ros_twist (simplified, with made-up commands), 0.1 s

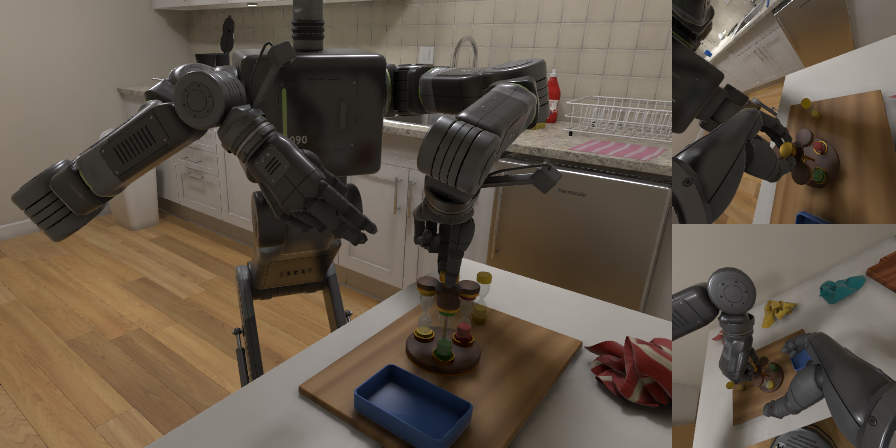R 450 -60 254, -19 78 -60, 96 1 -29, 84, tips 15 -3 125, 24 96 125, 6 97 125, -10 40 66, -21 39 59. L 472 84 149, -1 0 -100, 90 -44 -1, 19, tips 15 -31 124, 24 -65 125, 6 -65 125, -10 -40 64, -21 -39 58. Base. Camera 1035 -265 463, -89 28 -35, 30 95 0

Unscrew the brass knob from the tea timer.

right_twist: {linear: {x: 0.000, y: 0.000, z: 0.000}, angular: {x: 0.00, y: 0.00, z: 0.00}}
right_gripper: {position: 0.084}
right_thumb: {thumb_x: 0.000, thumb_y: 0.000, thumb_z: 0.000}
right_index: {index_x: 0.000, index_y: 0.000, index_z: 0.000}
right_middle: {middle_x: 0.000, middle_y: 0.000, middle_z: 0.000}
right_ring: {ring_x: 0.000, ring_y: 0.000, ring_z: 0.000}
right_little: {little_x: 0.000, little_y: 0.000, little_z: 0.000}
left_twist: {linear: {x: 0.002, y: 0.000, z: -0.008}, angular: {x: 0.00, y: 0.00, z: 0.98}}
left_gripper: {position: 0.004}
left_thumb: {thumb_x: 0.000, thumb_y: 0.000, thumb_z: 0.000}
left_index: {index_x: 0.000, index_y: 0.000, index_z: 0.000}
left_middle: {middle_x: 0.000, middle_y: 0.000, middle_z: 0.000}
left_ring: {ring_x: 0.000, ring_y: 0.000, ring_z: -0.011}
left_little: {little_x: 0.000, little_y: 0.000, little_z: 0.000}
cmd_vel: {linear: {x: 0.000, y: 0.000}, angular: {z: 0.00}}
